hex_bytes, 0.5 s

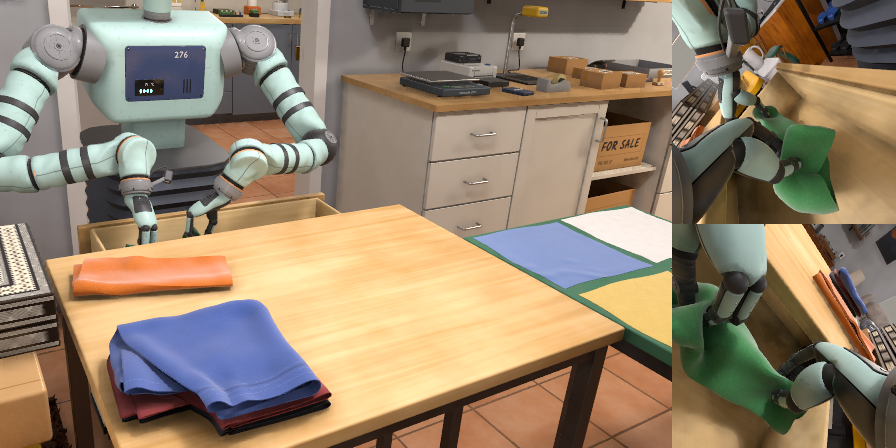R -360 563 1201, -12 99 4, 47 9 -88, 9, tips 9 30 104, 19 50 104, 4 54 105. L -254 562 1266, 0 100 0, 89 0 45, 3, tips 20 -34 104, 16 -52 106, 4 -46 104. Base. Camera 1311, 2 37 93, 100 -6 0

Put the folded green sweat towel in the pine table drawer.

82A82893A800800800FFF8008008008008008008008008007FD817948800800800FFF800800800800800800800800800800800800
